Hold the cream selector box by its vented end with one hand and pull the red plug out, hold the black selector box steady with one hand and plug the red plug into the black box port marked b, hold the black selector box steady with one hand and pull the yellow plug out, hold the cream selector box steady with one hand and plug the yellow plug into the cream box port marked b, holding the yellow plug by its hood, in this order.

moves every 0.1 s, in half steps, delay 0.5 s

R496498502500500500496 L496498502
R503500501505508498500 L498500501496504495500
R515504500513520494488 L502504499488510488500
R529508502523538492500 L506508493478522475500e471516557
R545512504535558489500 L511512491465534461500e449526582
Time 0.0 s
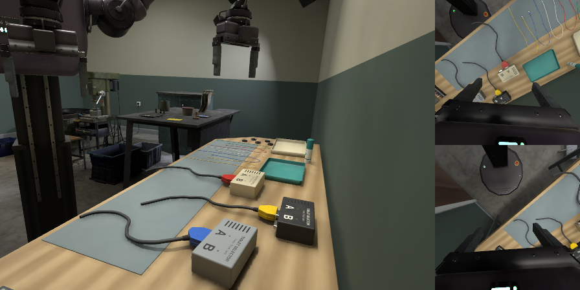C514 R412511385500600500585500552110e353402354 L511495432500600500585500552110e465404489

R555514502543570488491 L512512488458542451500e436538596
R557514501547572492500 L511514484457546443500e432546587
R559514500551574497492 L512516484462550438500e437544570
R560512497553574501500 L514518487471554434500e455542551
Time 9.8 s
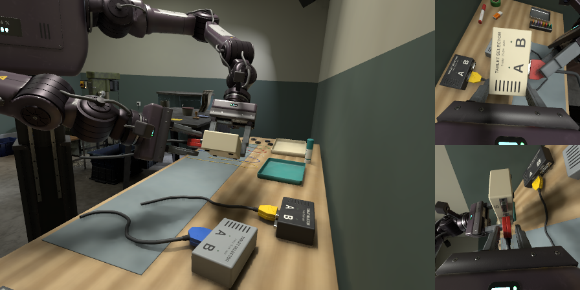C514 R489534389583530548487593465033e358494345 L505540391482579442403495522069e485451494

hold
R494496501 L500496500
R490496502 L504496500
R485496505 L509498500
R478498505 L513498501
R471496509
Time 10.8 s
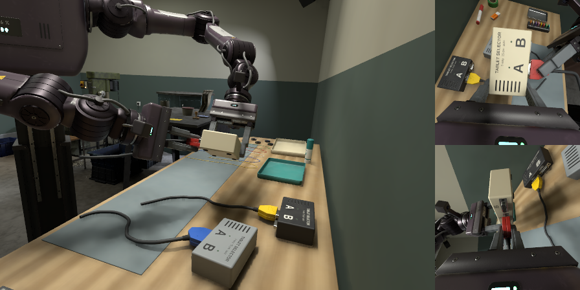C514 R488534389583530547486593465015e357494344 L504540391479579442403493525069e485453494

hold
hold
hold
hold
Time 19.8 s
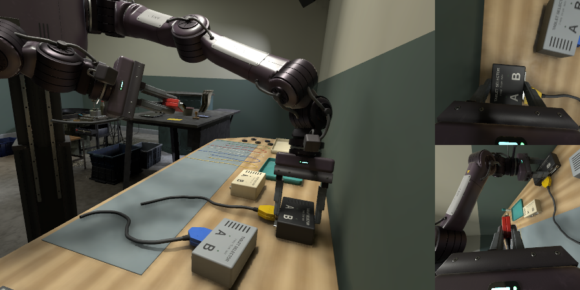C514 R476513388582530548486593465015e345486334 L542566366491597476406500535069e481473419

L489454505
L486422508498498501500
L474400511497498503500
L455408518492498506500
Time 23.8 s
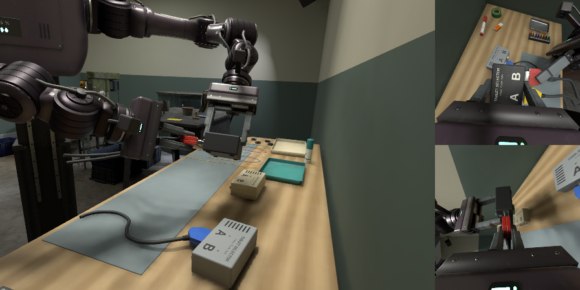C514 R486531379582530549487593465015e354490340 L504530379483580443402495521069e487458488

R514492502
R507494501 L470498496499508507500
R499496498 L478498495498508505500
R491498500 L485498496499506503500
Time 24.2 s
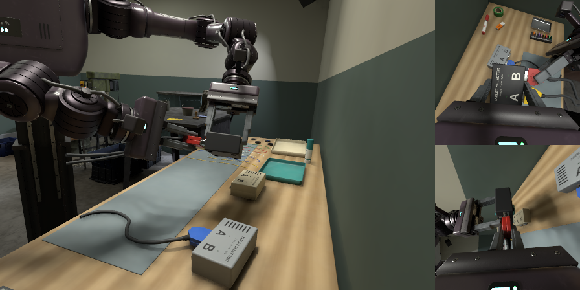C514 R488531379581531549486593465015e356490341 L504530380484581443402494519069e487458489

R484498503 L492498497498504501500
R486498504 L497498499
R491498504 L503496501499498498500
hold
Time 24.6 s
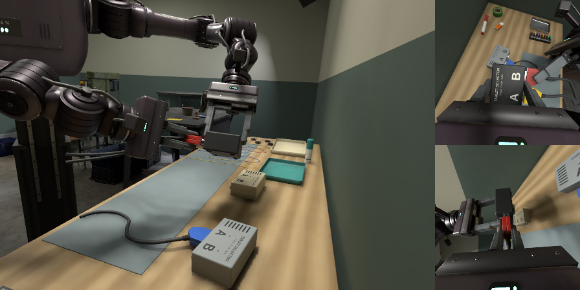C514 R488530379581531549486593465015e356490341 L503529380484580443402494520069e487458489

L504496500
hold
hold
R496498502500498500500
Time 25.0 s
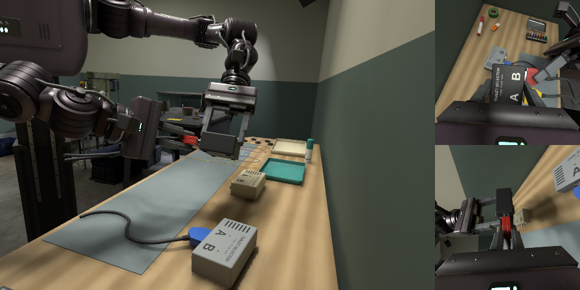C514 R486530379582530548486593465015e354491340 L502530379481580443403493523069e488458488

R502498499500498500521
R503498501500498500500
R500498500
hold
hold
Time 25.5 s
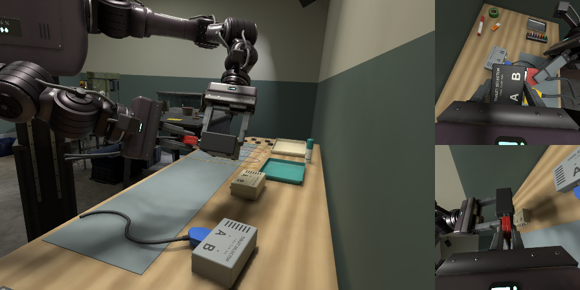C514 R486530379582530548487593465015e354491340 L502530379481580443403493523069e487458488

hold
hold
R490494498
R481492491
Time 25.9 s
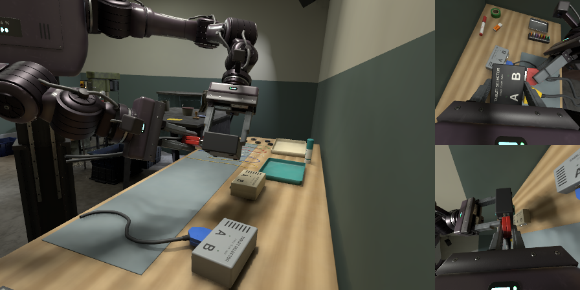C514 R487531379582530549487593465025e355490341 L503530379483580443402494521069e487458488

R462486479
R446478472
R448464482499504498500 L494504501501496502500
R464448503498508496500e465486481 L491516500502490504500
R485442526498514495500e481494491 L492524501501482508500
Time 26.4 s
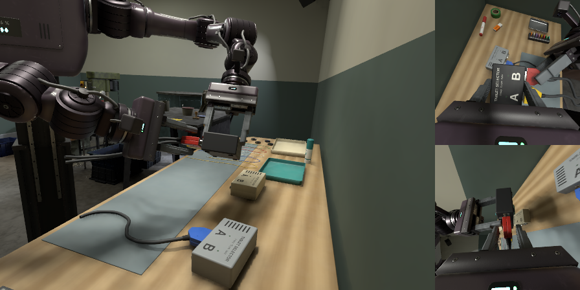C514 R487530378582530549487593465036e355490340 L503530379483580443402494521069e487458488

R501444541499520492500e492508501 L494526505502476510500
R506466543497526488500 L492520512504470514500
R505490535496532486500 L492510517504466514500
R499504531496534486500 L492504521506462513500
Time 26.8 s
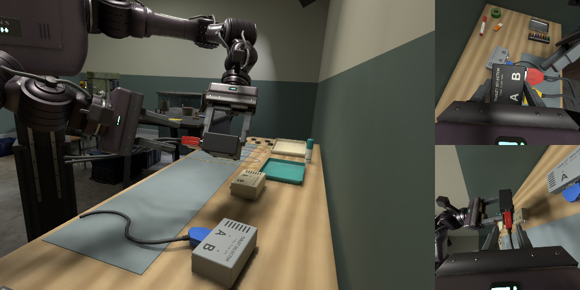C514 R478525373583530548487593465036e345489335 L503530379483580443402494520069e487458488

R493508529496534486500 L492502521506462515500
R486508528496534486500 L492502521505464515500
R480508524494534487500 L493504523505464515500
R477526517494532487500 L495494524504466514500
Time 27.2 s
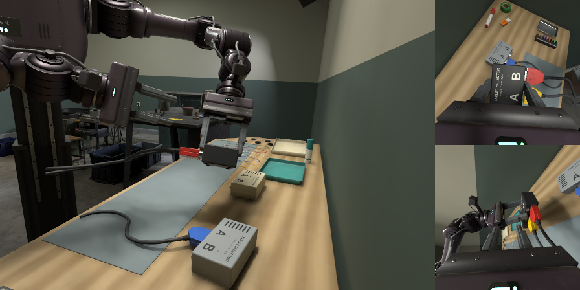C514 R477515380590526534487593465036e341490335 L502536380488580442401486502069e487458489

R476552506497528488500 L496482526503470512500
R481562497496522491500 L497476523502478510500
R492558492497516493500 L498474521503484507500
R511542491498510496500e521514528 L498482514502490504500
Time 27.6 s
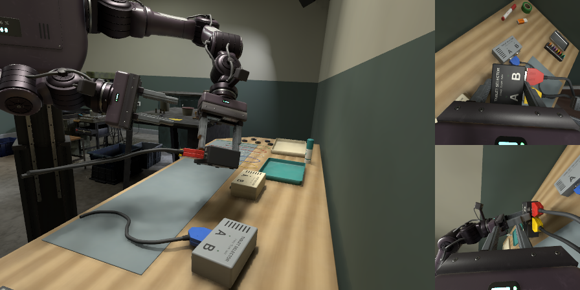C514 R476517387598517509487593465036e341501342 L501538384496582443406477473069e485456493

R530518493e531500515
R542504492
R549502491
R541502493
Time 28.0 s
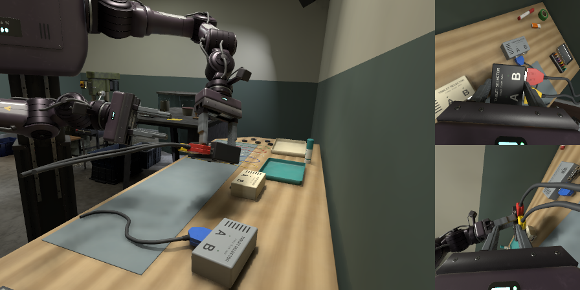C514 R472526389599509488487593465036e342512353 L500536390501584445418470452069e483453497

R524498496500500500464
R511496500
L496494500
hold
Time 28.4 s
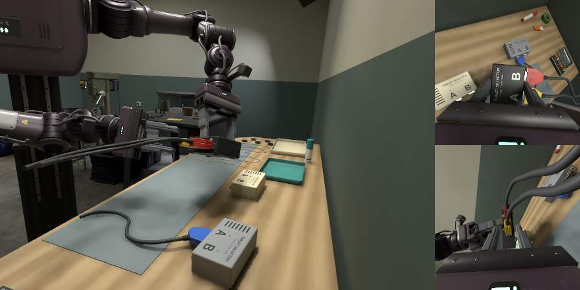C514 R479532387598508483487593465036e347513357 L501534391503584446420469448069e482452498

hold
hold
hold
R496498502
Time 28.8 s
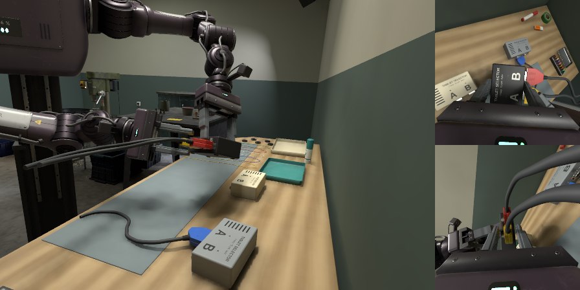C514 R486533385598508483487593465036e352513360 L501534391503584446420469448069e482452499

hold
hold
hold
hold
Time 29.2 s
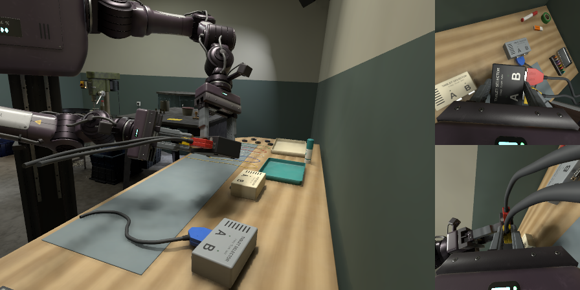C514 R486533385598508483486593465015e352512360 L501534391502584446420469448069e482452499

hold
R494496501 L500498504
R490494498 L502498505
R487494495 L508500508
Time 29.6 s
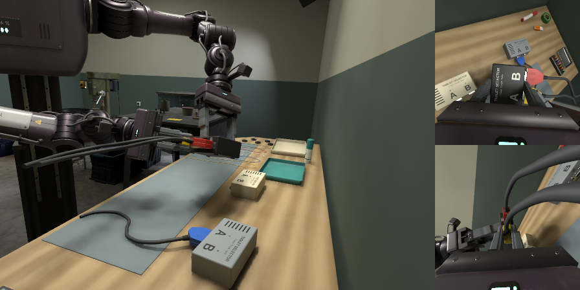C514 R486533385598508483486593465015e352513360 L501534391502584446420469448069e482452499

R483492490 L512500508
R476490486 L513500510
R469488479
R460484474 L507498506
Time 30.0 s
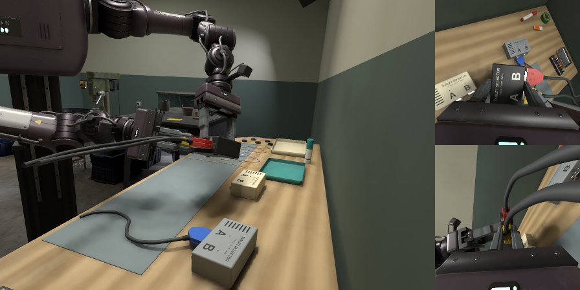C514 R485533385598508483486593465015e352513360 L500534391502584446420468449069e482452499

R462484479 L486494493
R476490486 L487494495
R491496495
L499496503
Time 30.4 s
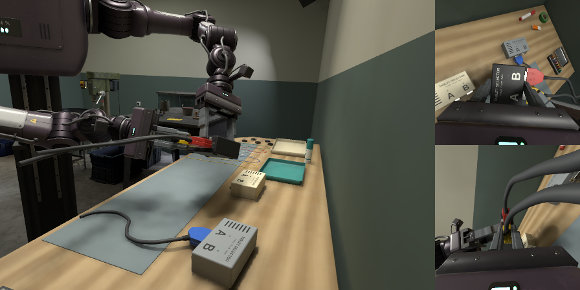C514 R483532384598508483487593465015e351512358 L502534392501584446421468448069e482452499

hold
hold
hold
hold
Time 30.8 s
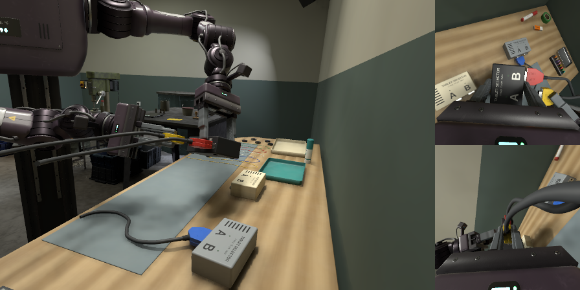C514 R477530380598508483487593465015e344511353 L500534391503584446420469448069e482452498

hold
hold
hold
R500488500 L513500490503510497500
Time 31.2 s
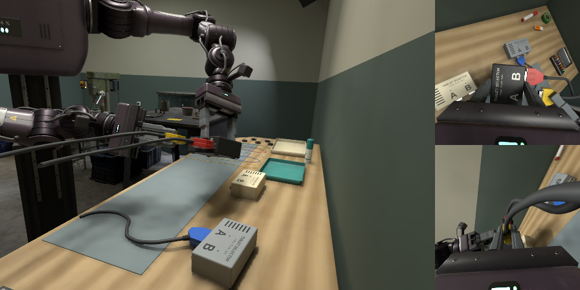C514 R477530380598508483487593465015e344511353 L501534391502584446420469448069e482452499

R505474496 L534506478506524493500
R512456488 L555510462510538489500
R517442484e515476480 L574514454512548484500
R519434485500498500500 L580514449514552483500e538544389
R518434486 L578514450514552483500e532534374
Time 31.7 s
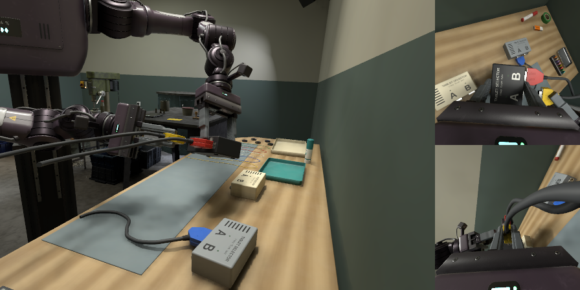C514 R477529380598508483487593465015e344511353 L501534391502584446419470449069e482452499

R509450491 L571512453514550483500e522514368
R503470497 L563514459513548485500e514494358
R499484498 L555510467511540486500e500482371
L544514476508528488500e493482391
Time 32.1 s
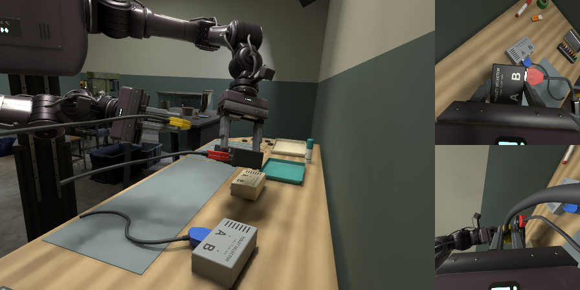C514 R480521378598508483487593465015e346508351 L513537384496588453407480471069e489461485

R496496502 L536518482507522490500e482490396
L532520484508522492500e467498377
L528532485506520493500e453516370
R496498500 L525554487503514492500e443546387
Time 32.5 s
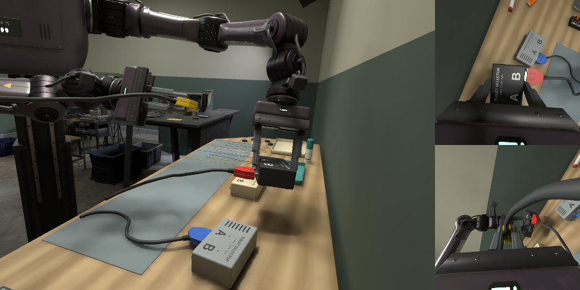C514 R484510375598508484487593465015e348504348 L531542372489594467401493511069e494464457

L512568492501508493500e454562431
L500568500500504496500e474554476
L495558509e490538498
L491534510e495524502
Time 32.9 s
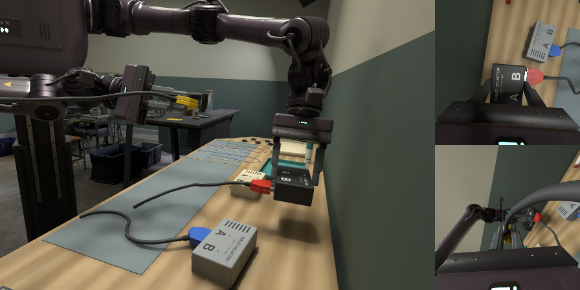C514 R484510375598508484487593465015e348504348 L540547367489596474404497529069e490461434

L490516507500500500519e496514502
Le497508499
L490498507
L492498506500498500500
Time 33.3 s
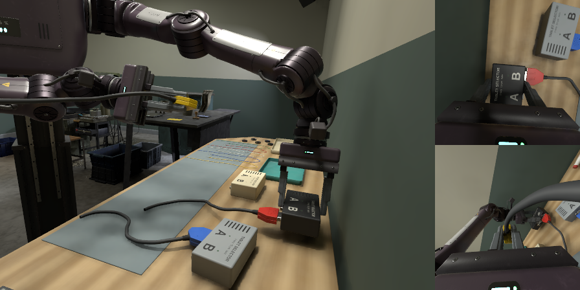C514 R484510375598508484487593465015e348504347 L544562365491597476406500535069e481471418

hold
hold
hold
hold
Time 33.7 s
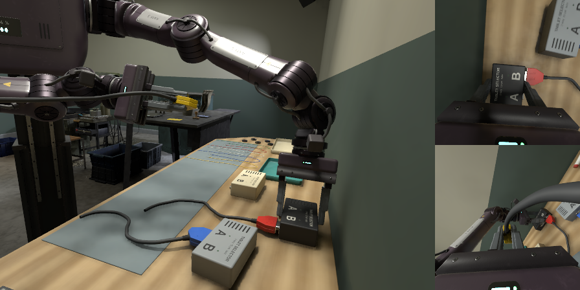C514 R484510375598508484487593465015e348504348 L543566365491597476407500536069e481474419

hold
hold
L492494506
L490494507
L490494507
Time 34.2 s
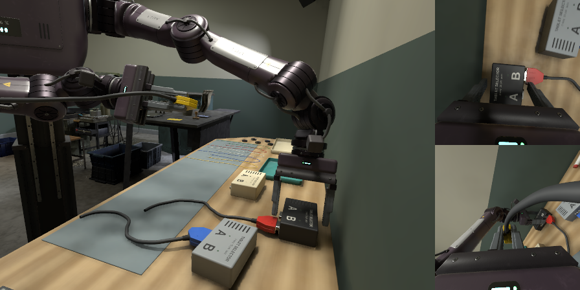C514 R484510375598508484487593465015e348504348 L543566365491597476406500535088e481474419

hold
hold
hold
L491478504
L491458509
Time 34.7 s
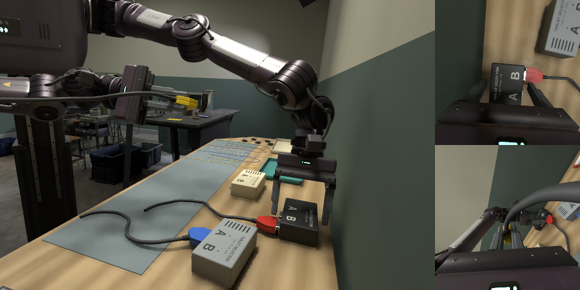C514 R484510375598508484487593465015e348504348 L543566366491597476406500535088e482473420

L485442526
L474436549500500500503
L461454579501502502500
L450482603501504502505
L445498612500504500500
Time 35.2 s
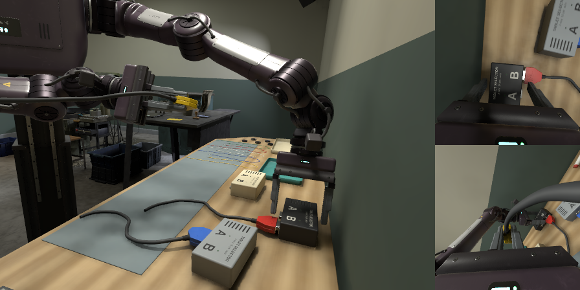C514 R484510375598508484487593465015e348504348 L543565366491597476406500535088e483471421

L445502612500504500507
L448504609501504502500
R497498499 L451504603
L462502578501502502500
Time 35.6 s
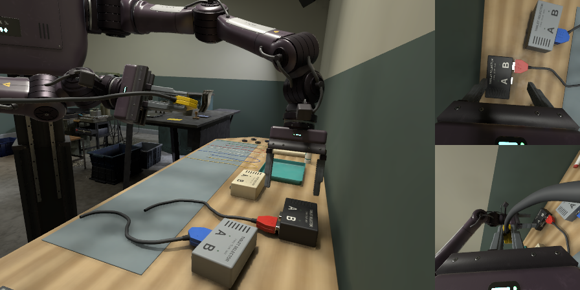C514 R484510375598508484487593465015e348504348 L539553376491597476406500535088e493459443

L474500551
L486500524
hold
hold
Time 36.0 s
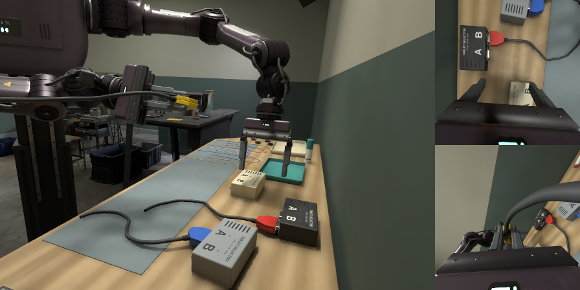C514 R484510375598508484487593465015e348504347 L528553400491597476408501538095e492457473

L496498502
hold
L497498503
L500510504
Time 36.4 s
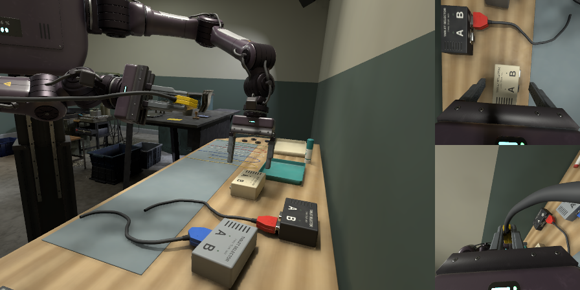C514 R484510375598508484487593465015e348504348 L522554412490597476408501539095e489457485

L500526504500500500495
L499540503
L499548498500500500493
L497538497
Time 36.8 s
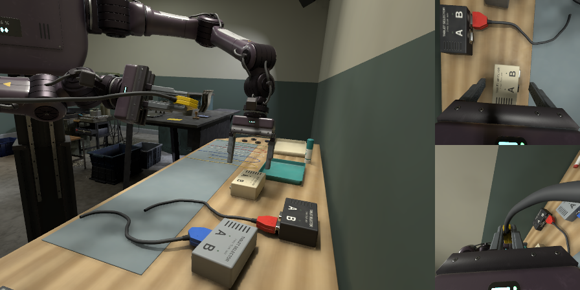C514 R484510375598508484487593465015e348504348 L522554412490597476408500539095e489457485

L497522497
L496508500499500498500
hold
hold
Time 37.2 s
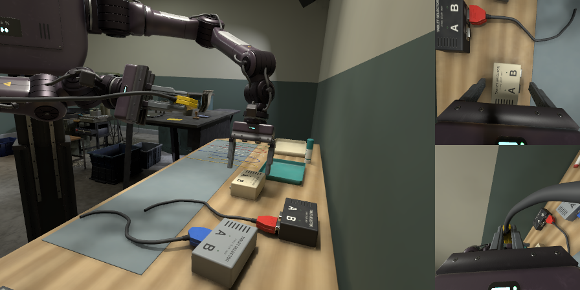C514 R484510375598508484487593465015e348504348 L523560413490597476408500539095e490458483

L498496501500500500460
L497498499500500500460
L497498499500500500460
hold
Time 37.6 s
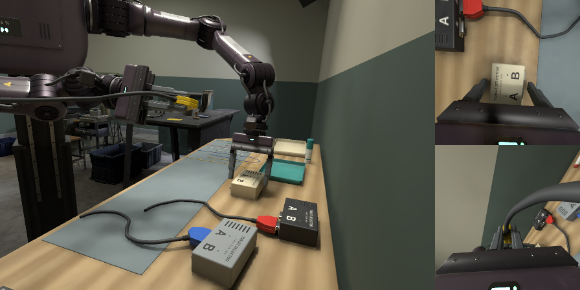C514 R484510375598508484487593465015e348504348 L523566412490597476408500539088e490459480

L498496501500500500460
L496498502500500500460
L496498502499500498490
L496498502499500498490
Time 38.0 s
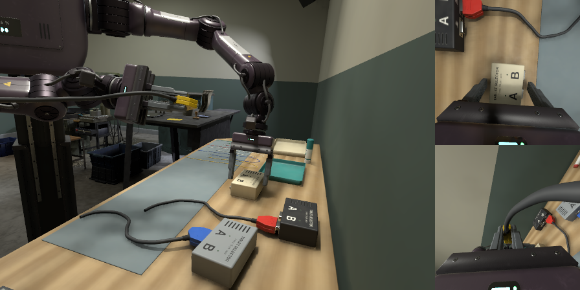C514 R484510375598508484487593465015e348504348 L522566412490597476408500539088e490459480

L496498502500500500490
hold
hold
hold
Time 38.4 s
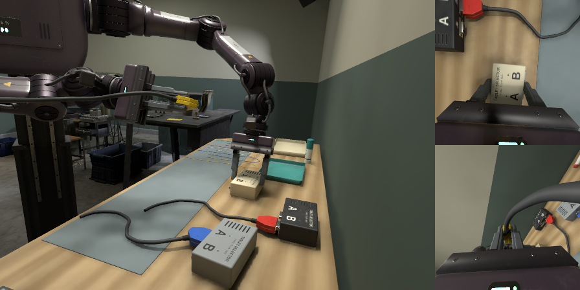C514 R484510375598508484487593465015e348504348 L523566412490597476408500539069e491459480

hold
L496474502
L496446500500498500500
L492410492498492501500
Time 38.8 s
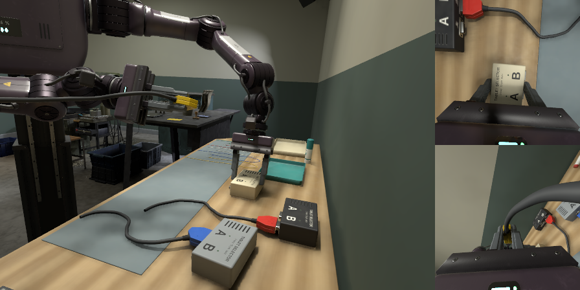C514 R484510375598508484487593465015e348504348 L523566412490597476408500539069e490459480

L484392488495484504500
L470406476491468510500
L459434466488454516500
L454458461486448517500
R497500499 L456474460485446515500
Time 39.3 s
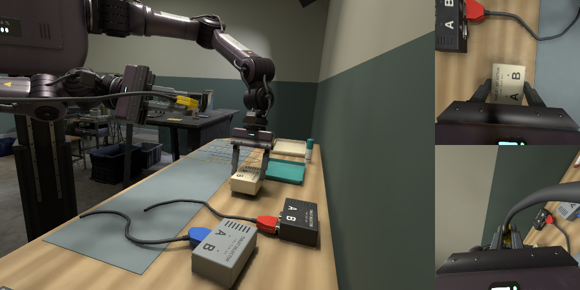C514 R484510375598508484487593465015e348504348 L522563412490597476408500539069e490458483

R497510499 L457478462485446515500
R498526496 L455478463484446518500
R500550491 L455478463486446517500
R506570489 L459480466485448515500
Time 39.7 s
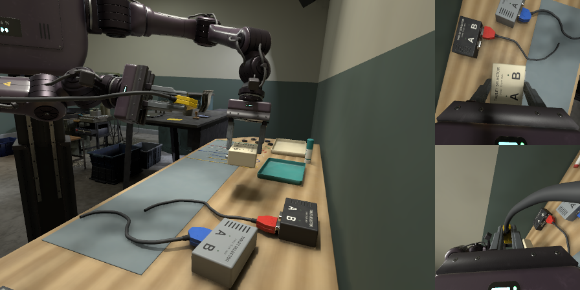C514 R484510375598508484487593465015e348504348 L517542407490594468401495516069e486456491

R515570495 L466482473488458512500
R521556504 L475488483493472510500
R519532509 L487492490496486506500
R511512510
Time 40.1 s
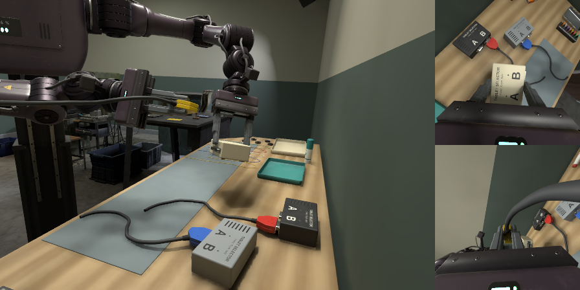C514 R484513374598508484487593465015e348505348 L508537398495589454405482476069e483456497

R503502507
hold
hold
hold
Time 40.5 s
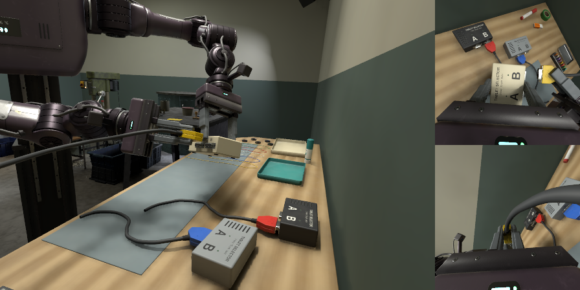C514 R488527373598507484487593465015e351508354 L501534392502584446419470449069e481456500

hold
hold
L498498501
L501498497
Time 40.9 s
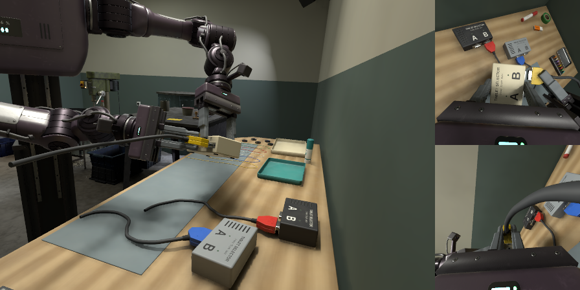C514 R490529375598508484487593465015e353509356 L500534392502584446420469448069e481456500

hold
L498498501
hold
hold
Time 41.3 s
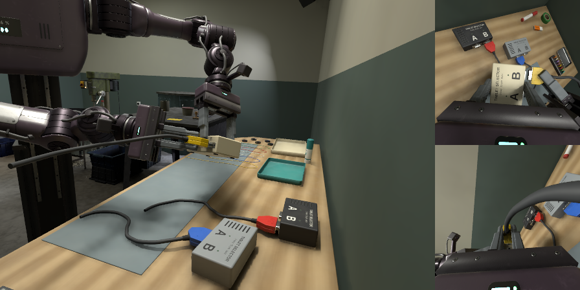C514 R490529375598508484487593465015e353509356 L500534392502584446420469448069e481456500

R501500502
R505504502502502499500
R506504504
R504500505
R502500505 L496496500
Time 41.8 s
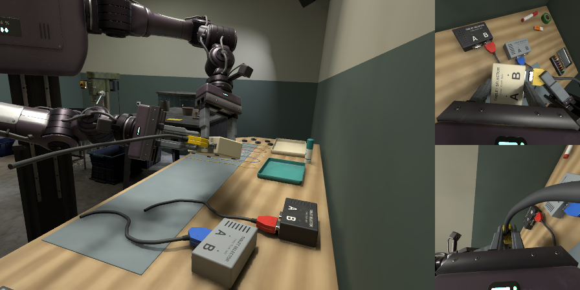C514 R490529375598508484487593465015e353509356 L501534391502584446420469448069e481456499

R506500508 L493496499
R508500512 L489494496496500502500
R507498516 L481492491495504504500
R510500522 L475490487494506507500
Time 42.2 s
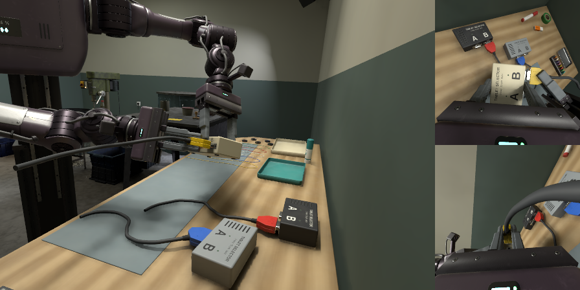C514 R491530375598508483487593466015e354509357 L501534391502584446420469448069e481456499

R514498527 L470490483492508508500
hold
R511498526
R506498519 L473490484494510505500
